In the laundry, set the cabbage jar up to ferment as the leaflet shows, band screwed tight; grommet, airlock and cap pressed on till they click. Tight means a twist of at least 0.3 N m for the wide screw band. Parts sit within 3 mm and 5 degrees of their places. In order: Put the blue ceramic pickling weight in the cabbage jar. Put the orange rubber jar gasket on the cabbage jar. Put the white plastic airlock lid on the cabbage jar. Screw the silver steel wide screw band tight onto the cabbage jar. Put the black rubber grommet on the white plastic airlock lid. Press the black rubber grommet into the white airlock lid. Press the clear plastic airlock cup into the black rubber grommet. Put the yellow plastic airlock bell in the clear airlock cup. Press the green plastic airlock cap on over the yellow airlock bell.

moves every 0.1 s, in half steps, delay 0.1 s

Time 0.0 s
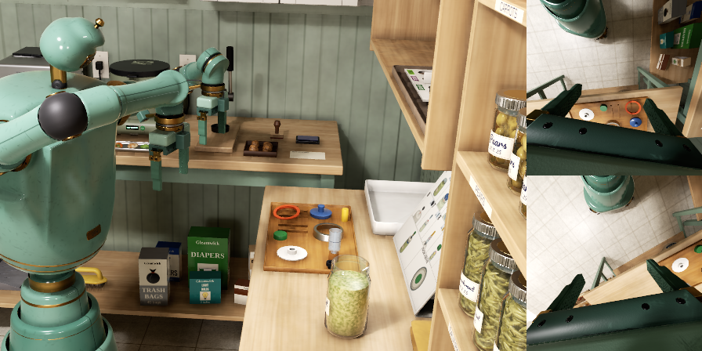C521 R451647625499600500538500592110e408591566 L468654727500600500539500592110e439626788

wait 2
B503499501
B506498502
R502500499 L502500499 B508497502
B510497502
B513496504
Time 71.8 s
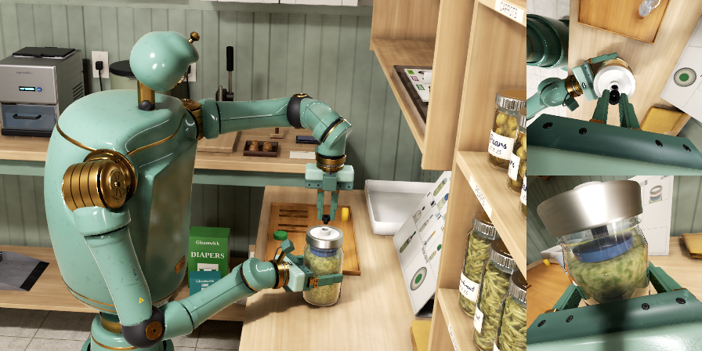C521 R548703628589511544544500410098e444701556 L543669623500600500600500495018e529622695

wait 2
L499504503
L500512507
L499520505
L499524503
L498520501
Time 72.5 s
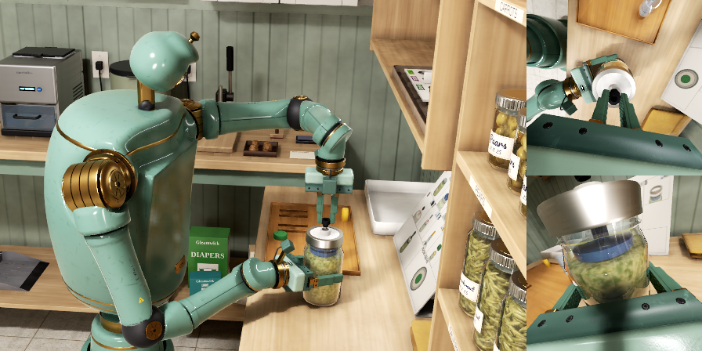C521 R548703627589511544544500410098e444701556 L543672624500600500600500495019e529623696

L498512501500500500506
L498506501
hold
hold
hold
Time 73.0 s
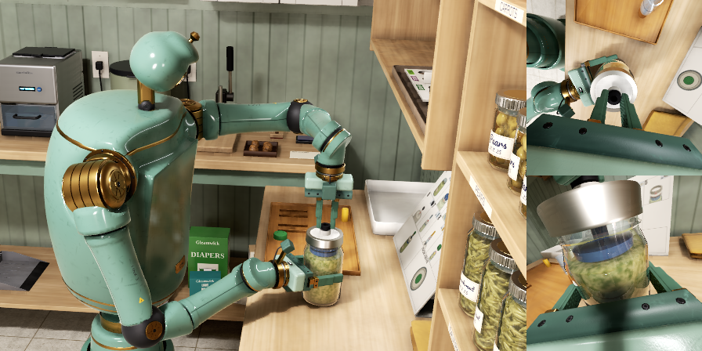C521 R548703627589511544544500410098e445701556 L543675624500600500600500495022e529626696

hold
hold
L498498501500500500510
L498498501500500500509
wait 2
L499496498
L499490498
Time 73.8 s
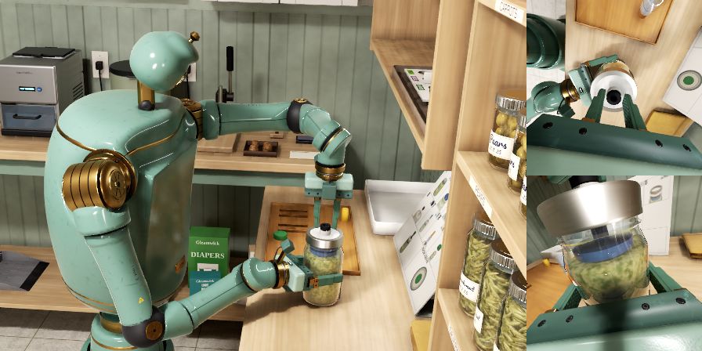C521 R548703627589511544544500410098e445701556 L543675624500600500600500495031e529626696

L497486499
L497484499
L497488499
hold
hold
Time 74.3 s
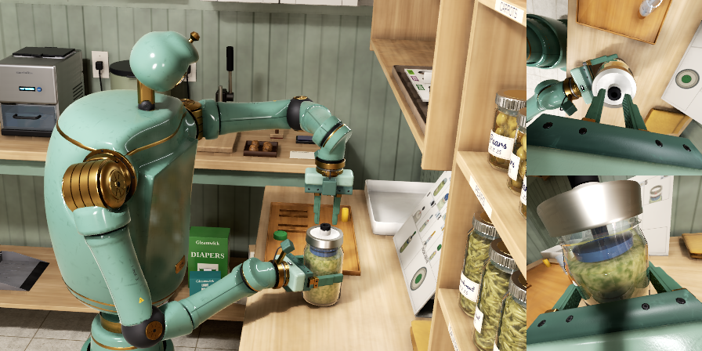C521 R548703627589511544544500410098e444701556 L543672624500600500600500495031e529623696

L500498500500500500481
hold
hold
hold
L498500501
L498504501
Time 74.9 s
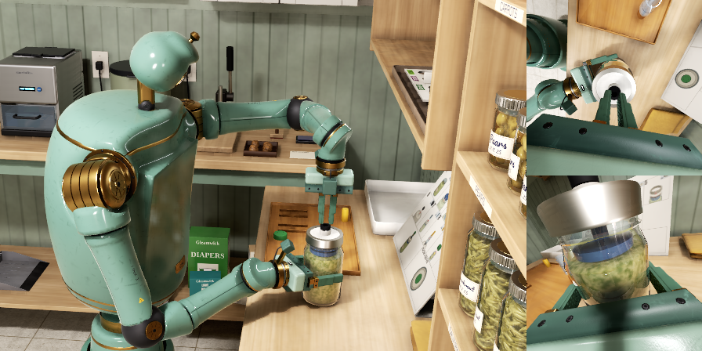C521 R548703627589511544544500410098e444701556 L543672624500600500600500495012e529623696

L498508501
L498512501
L498514501
L498514501
L498518501
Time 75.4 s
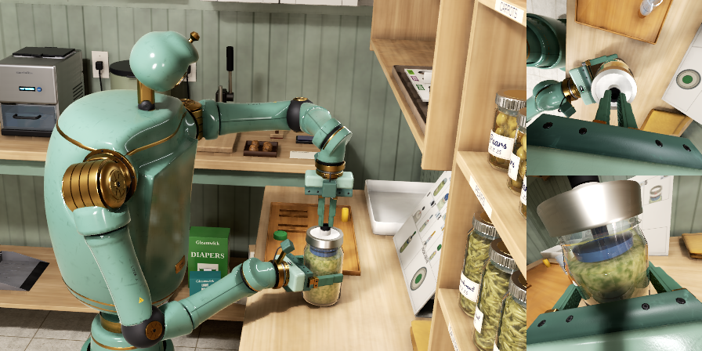C521 R548703627589511544544500410098e444701556 L543673624500600500600500495012e529624696

hold
L498518501
hold
hold
L498518501
L498520501
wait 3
L498514501
L498508501
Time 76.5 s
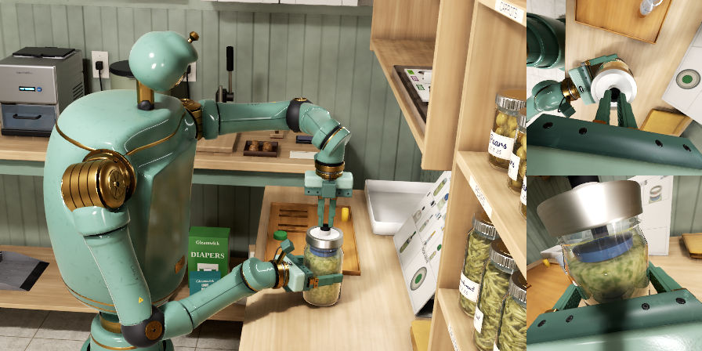C521 R548703627589511544544500410098e445701556 L543674624500600500600500495012e529625696

L498500501
L498494501500500500526
hold
hold
hold
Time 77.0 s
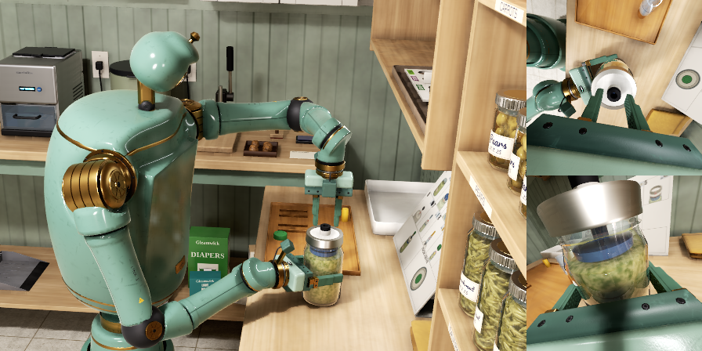C521 R548703627589511544544500410098e444701556 L543673624500600500600500495038e529624696

hold
L498502501
L498506501
L498510501
L499510498
hold
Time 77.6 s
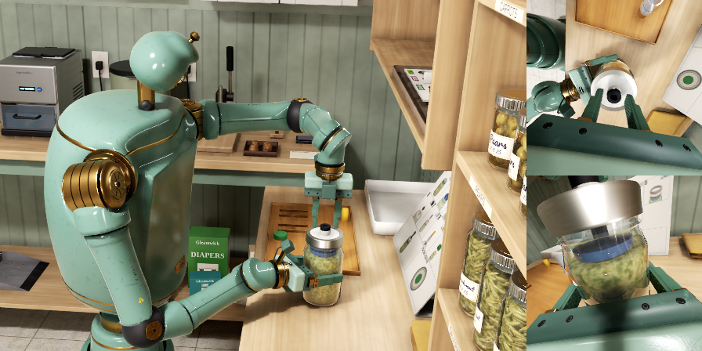C521 R548703627589511544544500410098e444701556 L543675624500600500600500495038e529625696

hold
L498498501500500500479
hold
hold
hold
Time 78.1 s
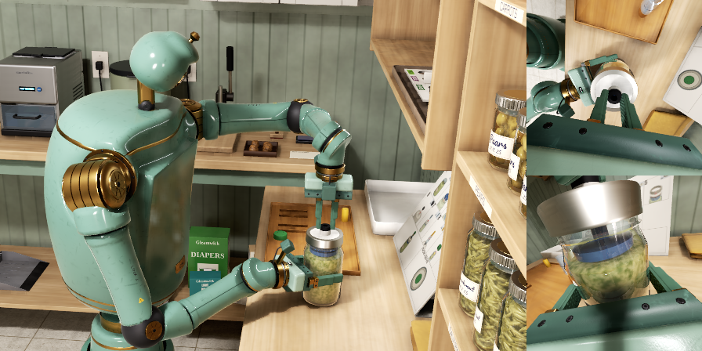C521 R548703627589511544544500410098e444701556 L543675624500600500600500495023e529625696

hold
L498496501500500500492
L498494501
hold
hold
hold
L498494501500500500515
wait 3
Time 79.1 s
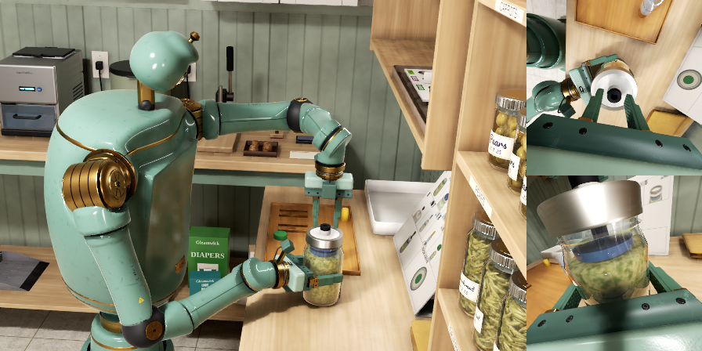C521 R548703627589511544544500410098e444701556 L543674624500600500600500495038e529625696

L500494500
L498480501
L502476515
L513482541
L522492569500500500509
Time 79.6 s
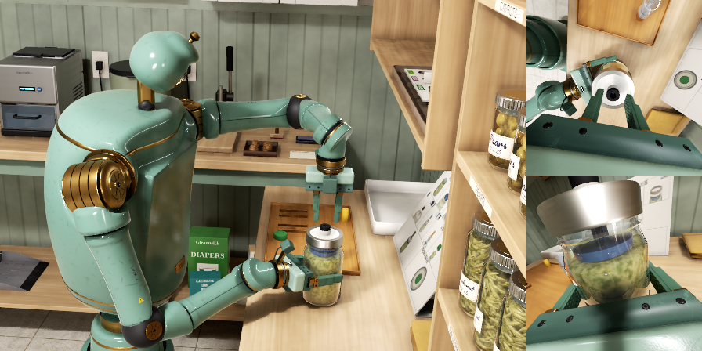C521 R548703627589511544544500410098e444701556 L544671626500600500600500495038e529623697

L526504589
L528520599500500500507
L526534600e467536575
L525546594
L521558587502500499500
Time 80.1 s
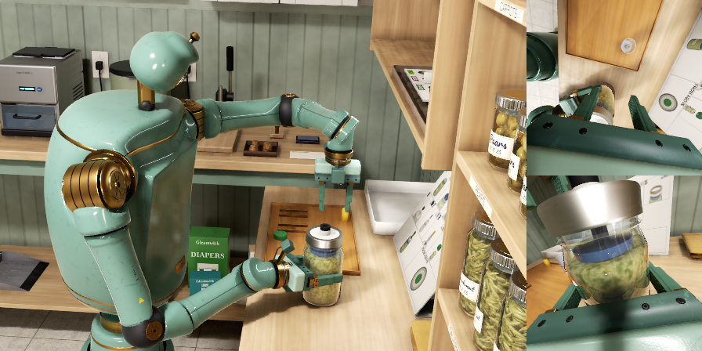C521 R548703627589511544544500410098e445701556 L552676651499600500600501495054e522627716

L516566579
L512572567
L507564547501500497503
L503544526
L502524511
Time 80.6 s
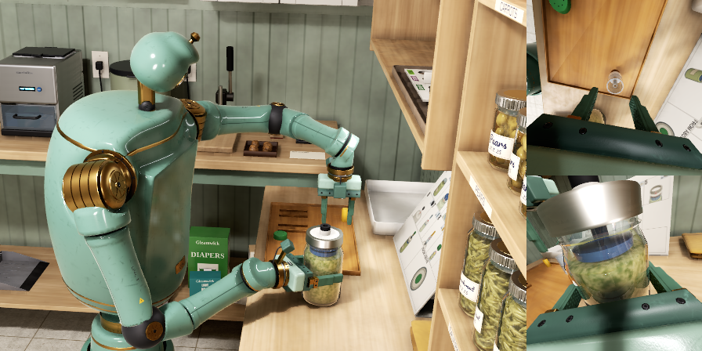C521 R548703627589511544544500410098e445701556 L555693668500600500600500495057e514637728

hold
hold
hold
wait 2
L498510501
L498524501
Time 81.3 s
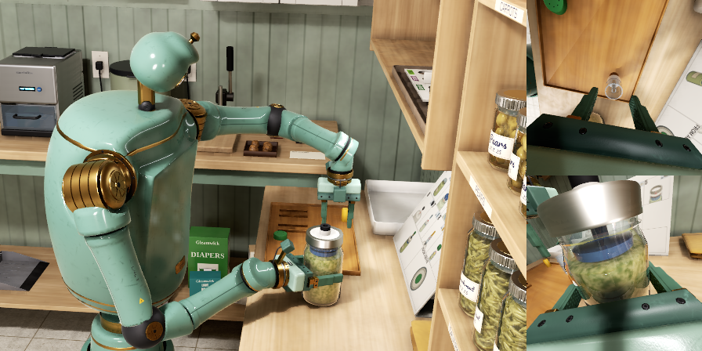C521 R548703627589511544544500410098e445701556 L556695669500600500600500495057e513638729

L498540501
L498548501
L498540501
L498524501
L498510501500500500500
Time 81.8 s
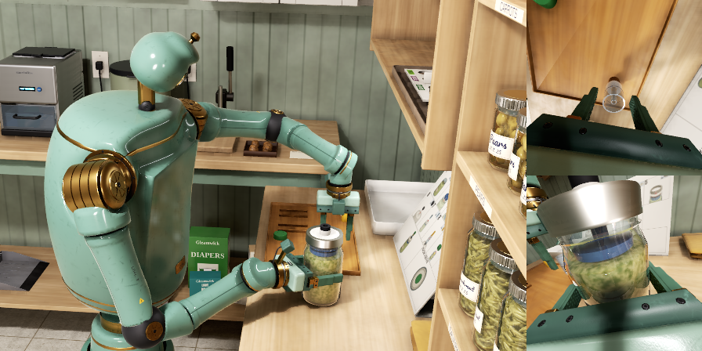C521 R548703627589511544544500410098e445701556 L556705669500600500600500495057e512643728

hold
hold
L499498498500500500460
L499498498500500500460
L498500501500500500460
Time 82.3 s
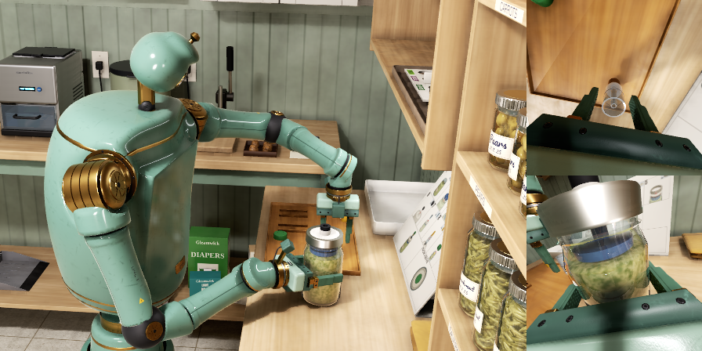C521 R548703628589511544544500410098e445701556 L556707669500600500600500495042e512643728

L498500501500500500490
L500498500500500500490
L500498500500500500490
hold
hold
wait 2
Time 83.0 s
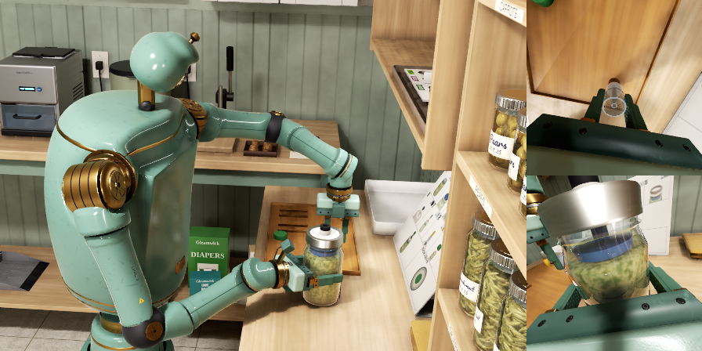C521 R548703628589511544544500410098e445701556 L556707669499600500600501495033e512644728

L498488501
L498472501
L497454499
L496438493
L489422481
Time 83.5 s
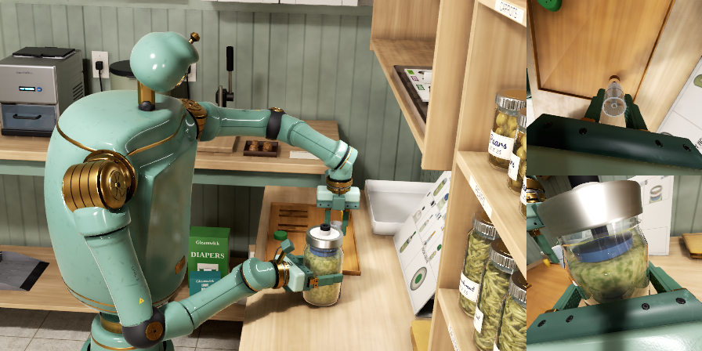C521 R548703628589511544544500410098e445701556 L555698669500600500600500495033e513639729

L482414469
L480412454
L482416446
L486418441
L489420437
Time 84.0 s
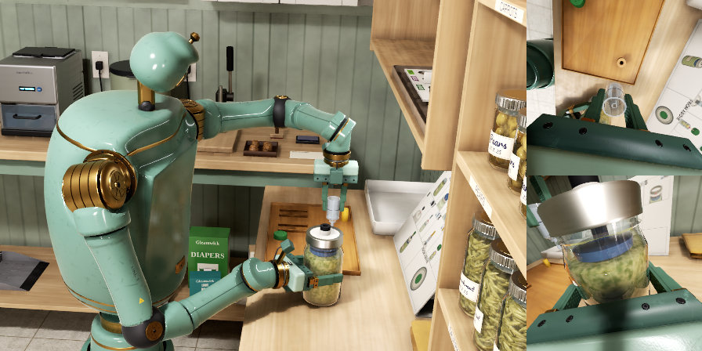C521 R548703628589510544544500410098e445701556 L551677658500600500600500495033e517631724

L493424432498500501500
L492430426
L488440419
L483450415
L478466418
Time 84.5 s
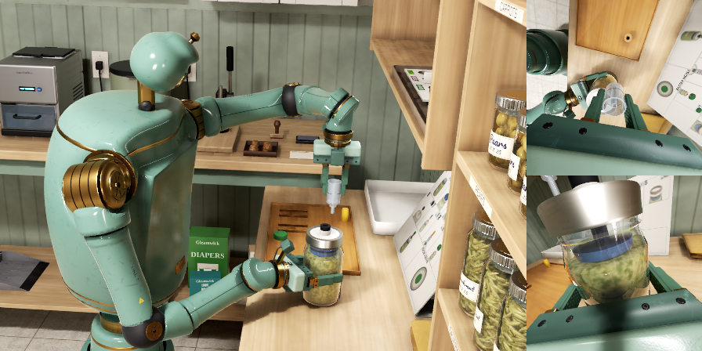C521 R548703628589510544544500410098e445701556 L549658638500600500600500495033e525617709

L474484427
L477498449
L485504470
L490504487
hold
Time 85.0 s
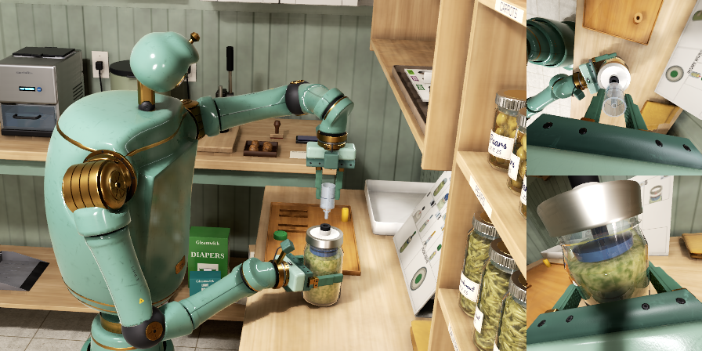C521 R548703628589511544544500410098e445701556 L544656624500600500600500495033e528612695

hold
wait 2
L500506500
L500512500
L498520501
L498524501
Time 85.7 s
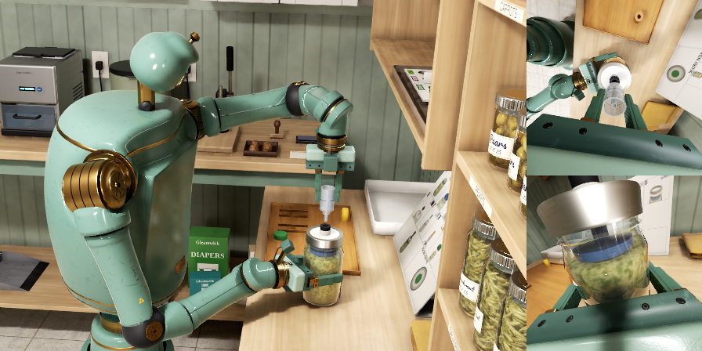C521 R548703628589511544544500410098e445701556 L544658623500600500600500495033e529614695

L498524501
L498522501
L498518501
L500510500
L500504500
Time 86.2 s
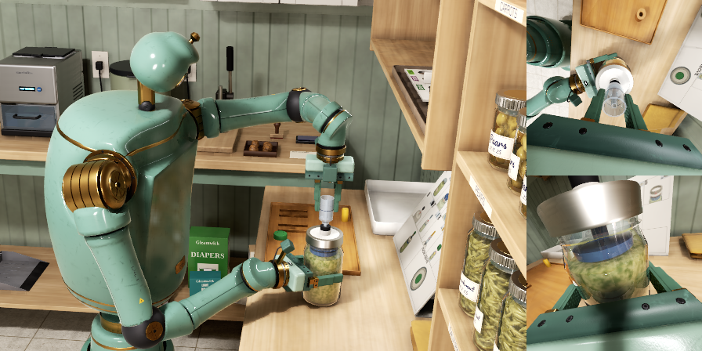C521 R548703628589511544544500410098e445701556 L543664624500600500600500495033e529618695

hold
hold
hold
L498504501
L498510501
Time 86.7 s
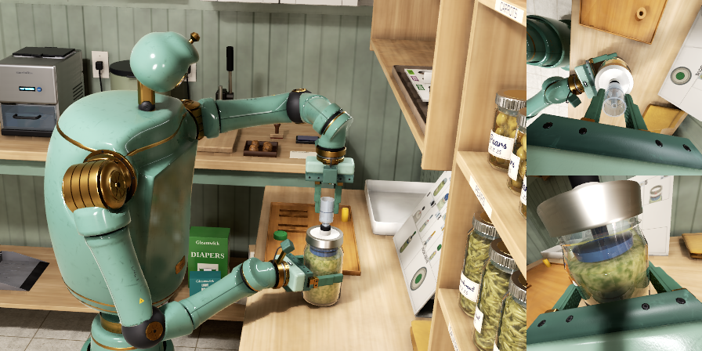C521 R548703627589511544544500410098e445701556 L544665624500600500600500495033e529618696

L498514501
L498518501
L498520501501500502500
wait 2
L500512500
L500506500
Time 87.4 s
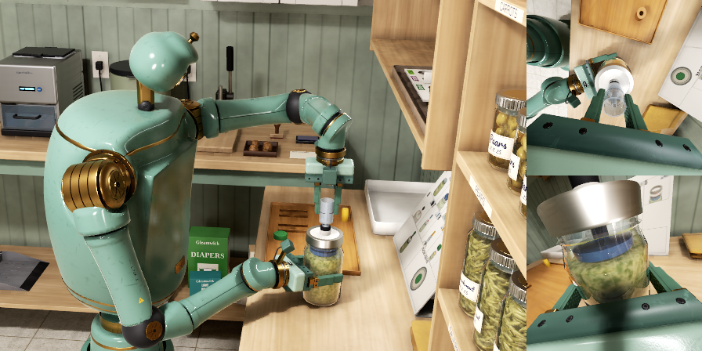C521 R548703627589511544544500410098e445701556 L543665624501600500600499495033e529619696

L498500501
L498494501
L498492501
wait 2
L498494501500500500519
hold
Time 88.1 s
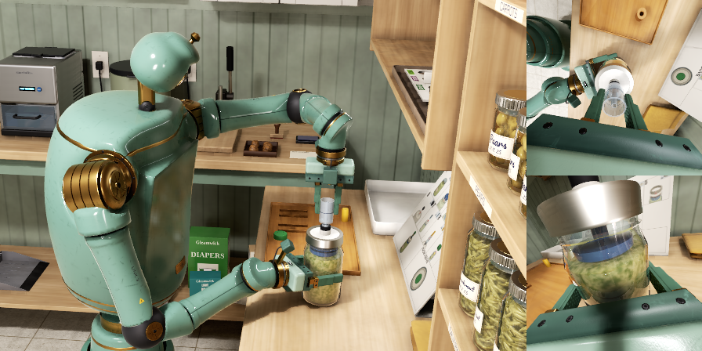C521 R548703628589511544544500410098e445701556 L543665624500600500600500495033e529618695

hold
hold
L499492498
L499480498
L498466501e498482497
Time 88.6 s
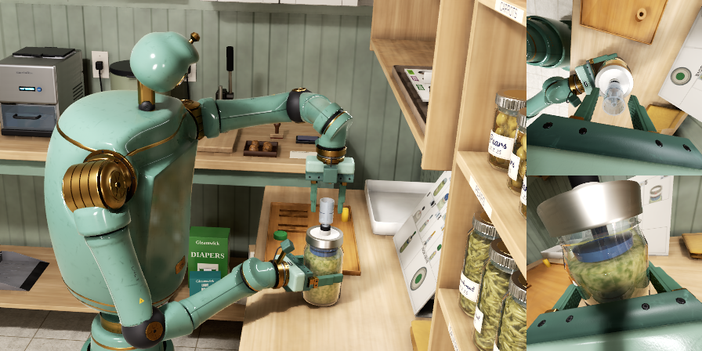C521 R548703627589511544544500410098e445701556 L544664624500600500600500495052e529617695

L498452504e496474500
L500458521e493478516
L505480548
L510500573
L514510591
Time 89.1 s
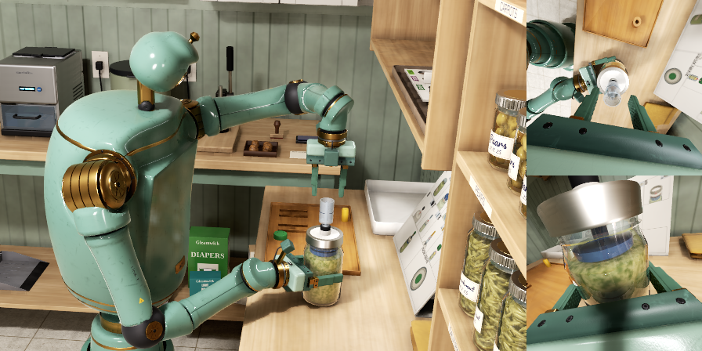C521 R548703628589511544544500410098e445701556 L544655629500600500600500495052e527613699

L516516599
L519520605
L520524602500500500496
L524528600
L524532597502500499494
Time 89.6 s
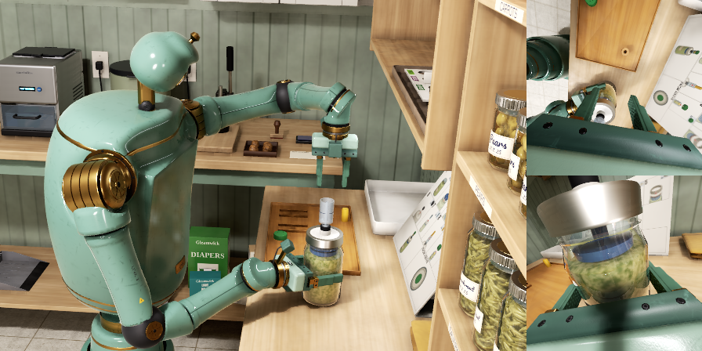C521 R548703627589511544544500410098e445701556 L550660655500600499600500495052e519619721

L526536596
L526538596502500499494
L527540593
L528542592
L527546591
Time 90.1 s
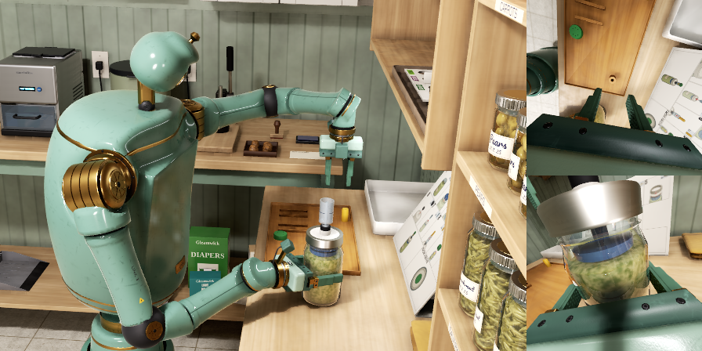C521 R548703627589511544544500410098e445701556 L557670682500600500600500495044e508626735

L526548592501500497496
L525550590
L525550590
L522552589
L521552587
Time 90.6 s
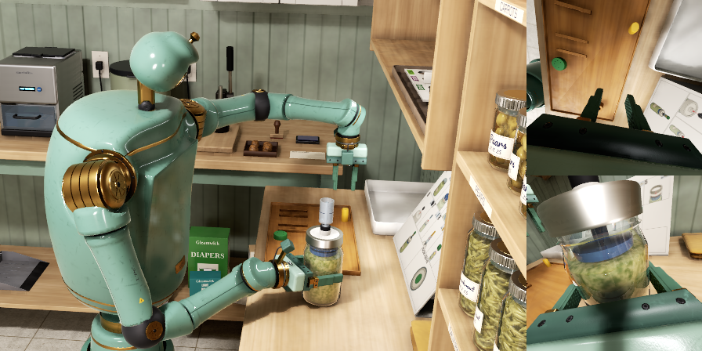C521 R548703627589511544544500410098e445701556 L565684706499600500600501495040e500631742

L519552588
L515552586
L511550582
L507538563
L505526541
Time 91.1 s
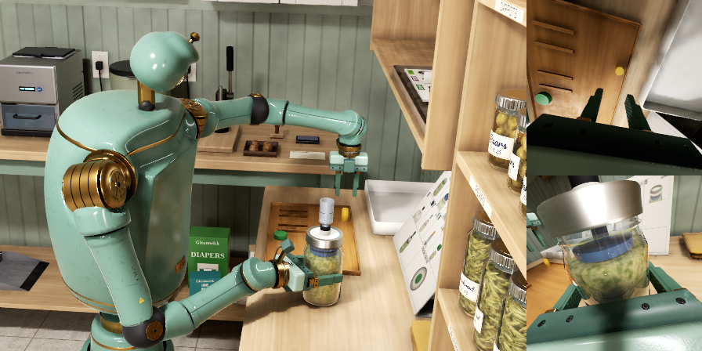C521 R548703627589511544544500410098e445701556 L569699730499600500600501495040e498635743

L502516520501498497500
L501506506
hold
hold
hold
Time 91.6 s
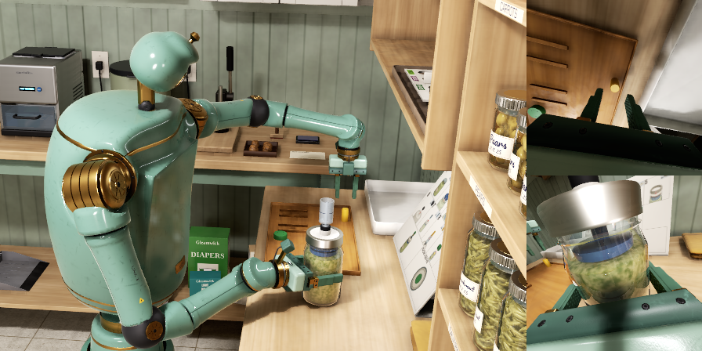C521 R548703627589511544544500410098e445701556 L570703736500600500600500495040e497636743

hold
L499510498
L501524497
L503540498
L503548498
L502540499
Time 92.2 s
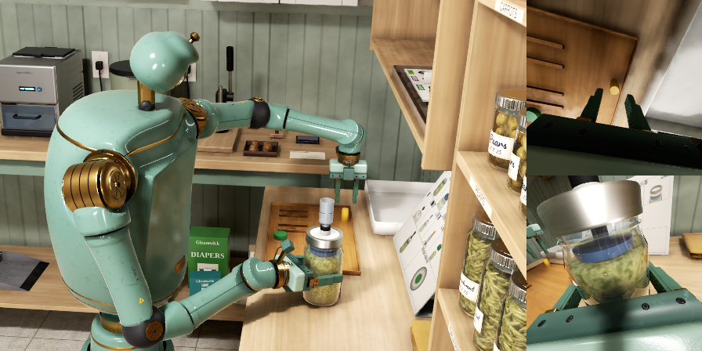C521 R548703627589511544544500410098e445701556 L570708736500600500600500495040e499638742

L500522500
L498508501
L497502499
hold
hold
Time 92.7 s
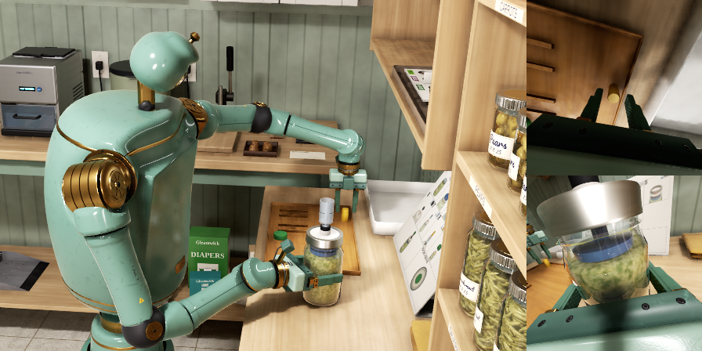C521 R548703627589511544544500410098e445701556 L570714735500600500600500495040e499641741

L500498500500500500494
hold
L500498500500500500494
hold
L497498499500500500494
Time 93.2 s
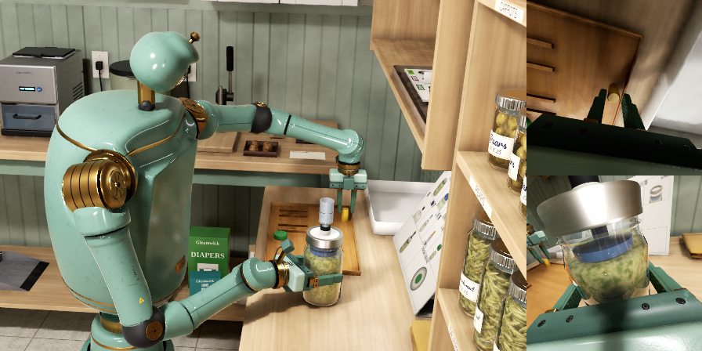C521 R548703628589511544544500410098e445701556 L570714735500600500600500495028e500641741

hold
L498500501502500499494
hold
L500500500500500500500
hold
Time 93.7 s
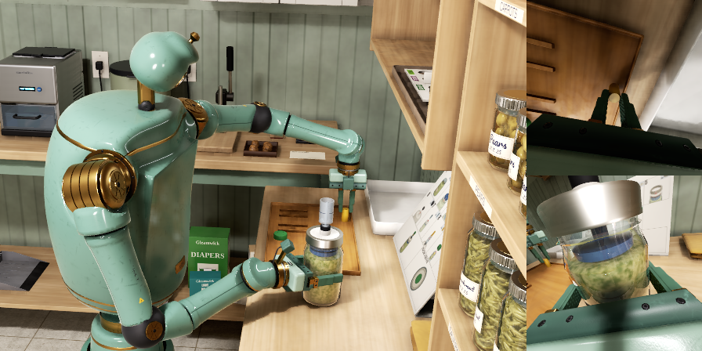C521 R548703628589511544544500410098e445701556 L570714735500600500600500495020e499641741

L500500500500500500494
hold
hold
L500488500
L497474495
L490456478
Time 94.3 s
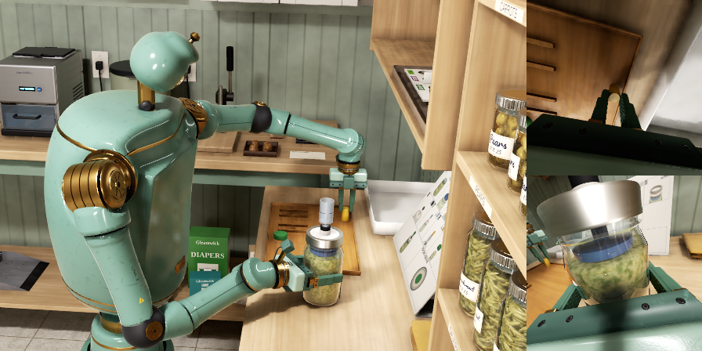C521 R548703628589511544544500410098e445701556 L570713735500600500600500495020e499640741

L484444456
L478438439
L475434426
L473432423
L472434421498502504500
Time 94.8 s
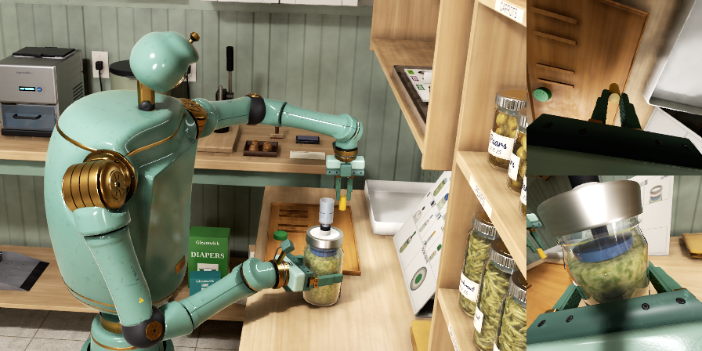C521 R548703628589510544544500410098e445701556 L566697721501600501600499495020e496635744

L474434420
L476434419
L475436417
L477436416
L478436415e533476476
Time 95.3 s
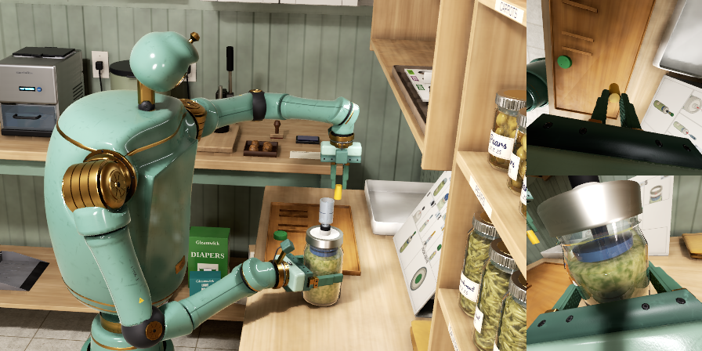C521 R548703628589510544544500410098e444701556 L559679699501600500600499495020e499631743

L478438415
L476440415499500503500
L477442414
L479444413
L481446412
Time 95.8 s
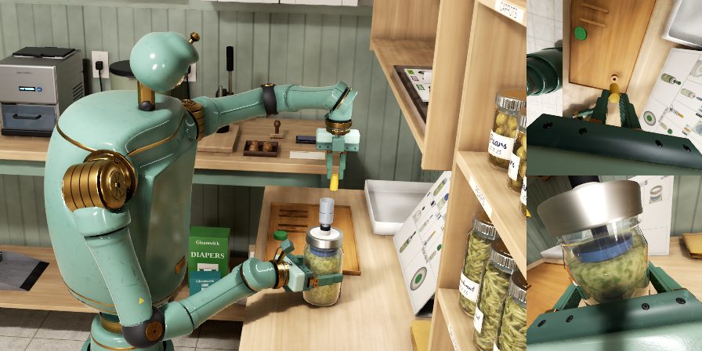C521 R548703628589510544544500410098e445701556 L554663676500600500600500495020e509625735

L480450410
L480454407
L480456407
L481460404
L482466402
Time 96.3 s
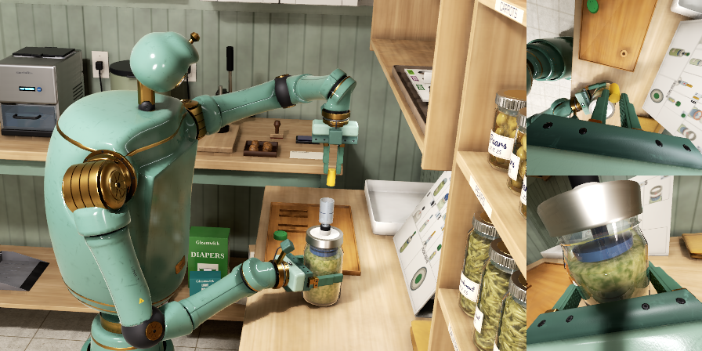C521 R548703628589510544544500410098e445701556 L548650651500600501600500495020e520614719

L482474402
L482480406498500501500
L485488419
L489498442
L493504465
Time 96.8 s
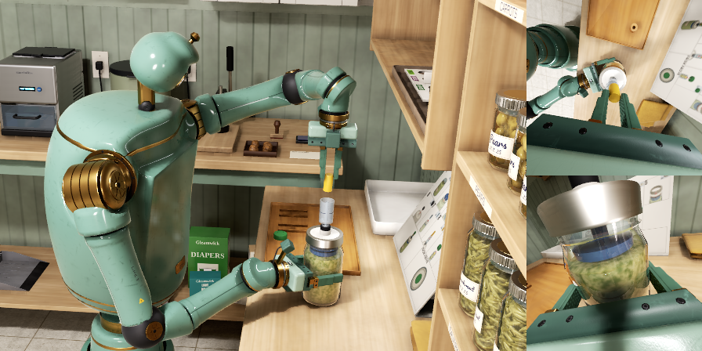C521 R548703628589510544544500410098e445701556 L544645627500600501600500495020e526606698

L497504483
hold
hold
hold
L498498501
hold
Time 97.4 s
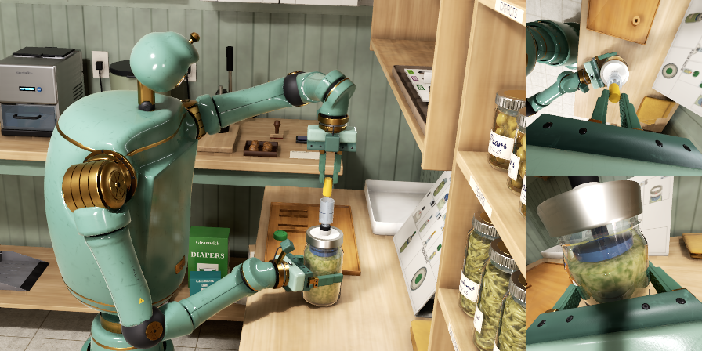C521 R548703628589511544544500410098e445701556 L544645624500600500600500495020e527606694

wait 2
L500506500
L501516502e505522501
L501530502e506530503
L500540500
L498538501
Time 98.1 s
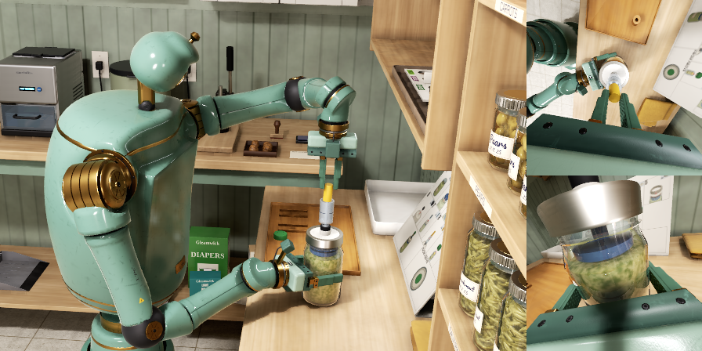C521 R548703628589511544544500410098e445701556 L544650624500600500600500495020e528609694

L498536501
L500526500
L499516498
hold
hold
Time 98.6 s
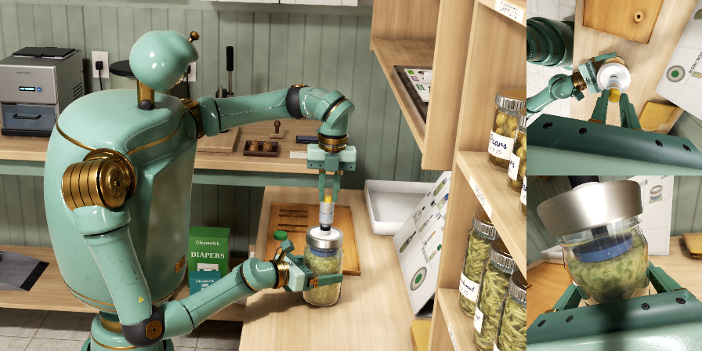C521 R548703628589511544544500410098e444701556 L544657624500600500600500495020e529615695

L498502501500500500514
hold
hold
hold
hold
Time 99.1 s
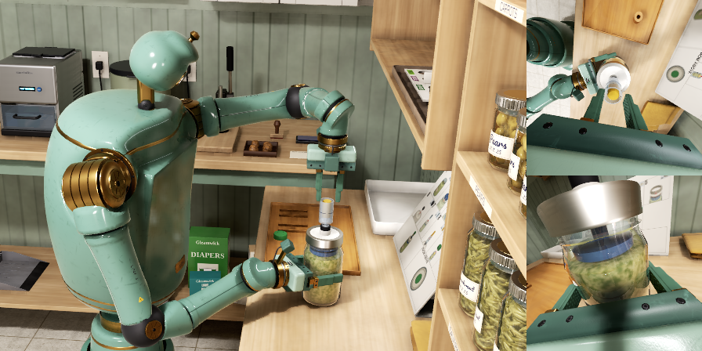C521 R548703628589511544544500410098e444701556 L544657624500600500600500495034e529615695

L498492501
L497482506
L494482529500498500500
L490490554500494500500
L487502577500488500500
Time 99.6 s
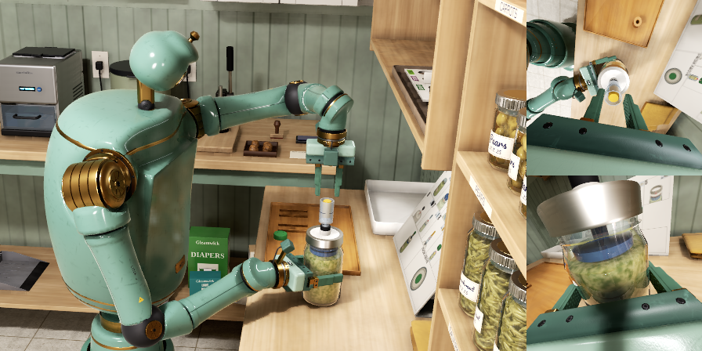C521 R548703628589511544544500410098e444701556 L543655628500600500600500496034e528613697

L485510592500484500505
L484518600500482500500
L483524598501480502504
L484532595501478502500
L482538592503478501500
